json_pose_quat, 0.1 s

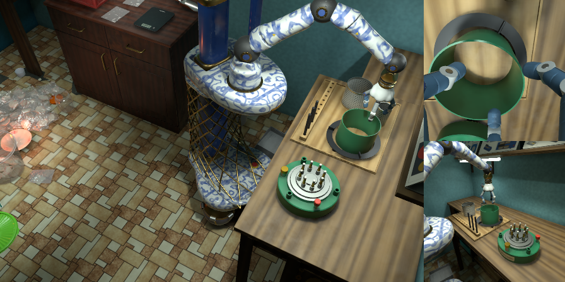R 534 288 177, 0 0 -100, 99 -16 0, 74, tips 0 -45 147, 39 22 147, -39 23 146. Base. Camera 1014 -939 1340, -51 40 -76, 62 78 0
{"arm": {"position": [0.534, 0.288, 0.177], "rotation": [0.000, 0.762, 0.648, 0.002], "gripper": 0.074, "thumb": [0.000, -0.045, 0.147], "index": [0.039, 0.022, 0.147], "middle": [-0.039, 0.023, 0.146]}, "base": [0.000, 0.000, 0.000]}

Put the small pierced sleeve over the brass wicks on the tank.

{"arm": {"position": [0.529, 0.347, 0.170], "rotation": [-0.001, 0.761, 0.648, 0.005], "gripper": 0.075, "index": [0.039, 0.022, 0.146]}}
